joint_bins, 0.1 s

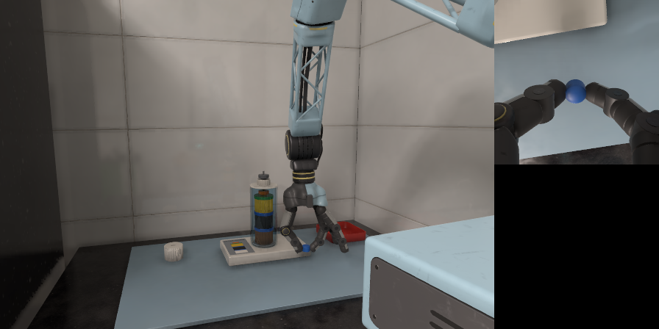R joints -11 48 -17 104 20 32 89, 709 -41 76, -2 -5 -100, -31 -95 5, 16, tips 0 -22 176, 30 95 177, 0 18 178, -30 95 177. Torso joints 605. Camera -33 414 415, 93 -35 -13, -36 -93 -1

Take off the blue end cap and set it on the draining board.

128 130 129 129 130 124 129 2 128 128 128 128 128 128 128 128 128 128 128 128 128
